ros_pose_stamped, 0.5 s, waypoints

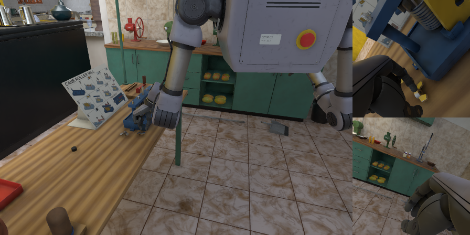R 458 -328 321, 38 14 -92, 87 -41 29, 14, tips 15 32 124, 22 61 125, 5 61 125, -11 40 66, -27 38 60. L 323 444 51, -30 -5 -95, -32 -93 15, 13, tips 15 -27 124, 22 -66 125, 5 -43 74, -11 -40 66, -27 -38 60. Base. Camera -647 264 645, 88 0 -48, 1 -100 1
right_pose: {position: {x: 0.4577, y: -0.3281, z: 0.3206}, orientation: {x: 0.815, y: 0.542, z: 0.201, w: 0.045}}
right_gripper: {position: 0.0136}
right_thumb: {thumb_x: 0.0151, thumb_y: 0.0323, thumb_z: 0.1240}
right_index: {index_x: 0.0217, index_y: 0.0613, index_z: 0.1249}
right_middle: {middle_x: 0.0050, middle_y: 0.0606, middle_z: 0.1254}
right_ring: {ring_x: -0.0113, ring_y: 0.0403, ring_z: 0.0659}
right_little: {little_x: -0.0271, little_y: 0.0378, little_z: 0.0595}
left_pose: {position: {x: 0.3232, y: 0.4436, z: 0.0506}, orientation: {x: 0.973, y: -0.174, z: -0.142, w: 0.053}}
left_gripper: {position: 0.0130}
left_thumb: {thumb_x: 0.0153, thumb_y: -0.0269, thumb_z: 0.1240}
left_index: {index_x: 0.0222, index_y: -0.0663, index_z: 0.1253}
left_middle: {middle_x: 0.0050, middle_y: -0.0434, middle_z: 0.0741}
left_ring: {ring_x: -0.0113, ring_y: -0.0402, ring_z: 0.0660}
left_little: {little_x: -0.0271, little_y: -0.0377, little_z: 0.0595}
base: {forward: 0.0000, left: 0.0000, turn_left: 0.000}

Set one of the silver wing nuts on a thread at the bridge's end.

right_pose: {position: {x: 0.4578, y: -0.3280, z: 0.3206}, orientation: {x: 0.815, y: 0.542, z: 0.201, w: 0.044}}
right_thumb: {thumb_x: 0.0151, thumb_y: 0.0324, thumb_z: 0.1240}
right_index: {index_x: 0.0221, index_y: 0.0613, index_z: 0.1249}
right_ring: {ring_x: -0.0114, ring_y: 0.0403, ring_z: 0.0660}
right_little: {little_x: -0.0274, little_y: 0.0377, little_z: 0.0589}
left_pose: {position: {x: 0.3233, y: 0.4440, z: 0.0230}, orientation: {x: 0.974, y: -0.170, z: -0.143, w: 0.050}}
left_gripper: {position: 0.0129}
left_thumb: {thumb_x: 0.0149, thumb_y: -0.0268, thumb_z: 0.1240}
left_index: {index_x: 0.0219, index_y: -0.0664, index_z: 0.1252}
left_middle: {middle_x: 0.0050, middle_y: -0.0434, middle_z: 0.0736}
left_ring: {ring_x: -0.0114, ring_y: -0.0402, ring_z: 0.0655}
left_little: {little_x: -0.0271, little_y: -0.0376, little_z: 0.0591}
base: {forward: -0.0002, left: 0.0001, turn_left: 0.000}
